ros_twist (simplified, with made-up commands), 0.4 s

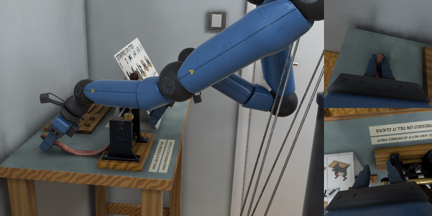R 387 -232 81, 50 -2 -87, 3 100 0, 47. L 715 -136 23, 61 -7 -79, -11 -99 1, 15. Base. Camera 361 943 514, 0 -95 -32, -100 0 1

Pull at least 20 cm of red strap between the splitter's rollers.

right_twist: {linear: {x: 0.000, y: 0.000, z: 0.000}, angular: {x: 0.00, y: 0.00, z: 0.00}}
right_gripper: {position: 0.047}
left_twist: {linear: {x: 0.000, y: 0.000, z: 0.000}, angular: {x: 0.00, y: 0.00, z: 0.00}}
left_gripper: {position: 0.010}
cmd_vel: {linear: {x: 0.000, y: 0.000}, angular: {z: 0.000}}
